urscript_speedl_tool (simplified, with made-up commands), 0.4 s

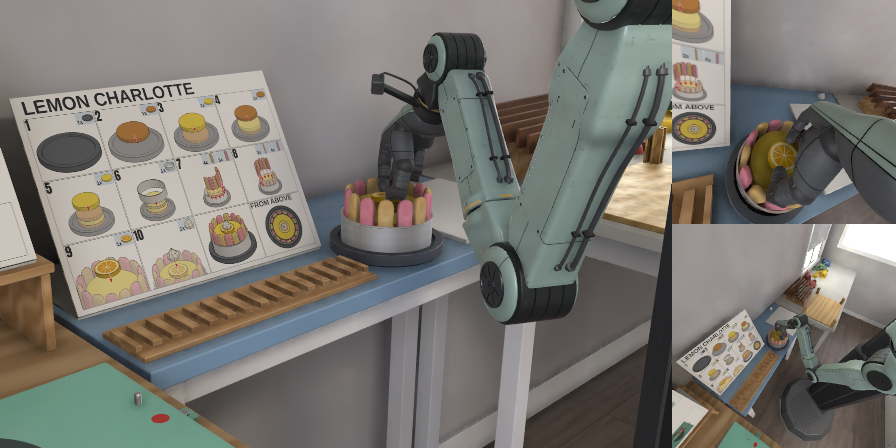R 90 401 1330, -19 97 -12, -13 10 99, 28, tips 22 24 129, 22 88 131, 8 54 76, -14 52 67. Base. Camera 486, 1 32 95, 100 -2 0

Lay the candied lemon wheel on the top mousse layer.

speedl(in_tool([0.000, 0.000, 0.000, 0.00, 0.00, 0.00]), a=5)
rq_move(194)
set_thumb([-0.002, -0.014, 0.005])
set_index([-0.002, 0.017, 0.005])
set_middle([0.000, 0.000, 0.000])
set_ring([0.000, 0.000, 0.000])
set_base([0.000, 0.000, 0.000])
